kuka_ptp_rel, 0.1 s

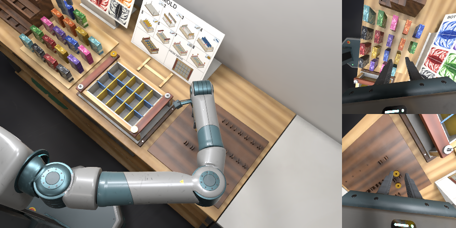R joints 82 66 -89 99 -94 84 -91, 575 -458 99, -1 1 -100, 83 56 0, 40. L joints 94 32 -88 68 -88 95 -40, 742 262 227, 0 -1 -100, 97 23 -1, 44. Torso joints 760. Camera 45 -619 1379, 36 19 -91, 47 -88 0

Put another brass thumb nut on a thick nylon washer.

R: PTP_REL {A1 -0.37, A2 -0.70, A3 0.15, A4 -3.82, A5 0.24, A6 -0.54, A7 -9.70}
L: PTP_REL {A1 -0.02, A2 0.07, A3 0.01, A4 0.06, A5 -0.02, A6 -0.01, A7 -0.01}
